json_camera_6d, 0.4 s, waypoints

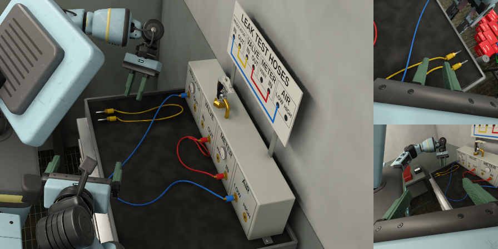R -196 81 971, -2 -43 90, 99 12 8, 110. L -168 -93 1554, -29 96 3, -93 -29 23, 31. Camera 1072, 9 -74 -67
{"right": {"position": [-0.196, 0.081, 0.971], "rotation": [0.137, -0.896, -0.424, 0.990, 0.115, 0.076], "gripper": 0.110}, "left": {"position": [-0.168, -0.093, 1.554], "rotation": [-0.226, -0.037, -0.973, -0.929, -0.294, 0.227], "gripper": 0.031}}

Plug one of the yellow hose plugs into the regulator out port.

{"right": {"position": [-0.195, 0.081, 0.971], "rotation": [0.137, -0.895, -0.424, 0.990, 0.115, 0.076], "gripper": 0.110}, "left": {"position": [-0.187, -0.075, 1.569], "rotation": [-0.522, -0.188, -0.832, -0.651, -0.543, 0.531], "gripper": 0.031}}
